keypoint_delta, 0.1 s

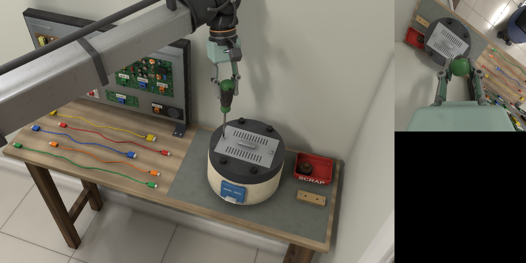R 72 664 756, 9 94 -32, -96 -1 -28, 32. Base. Camera 986, 0 73 68, 100 0 0

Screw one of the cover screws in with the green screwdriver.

R477500485504499528580499526 B500500500
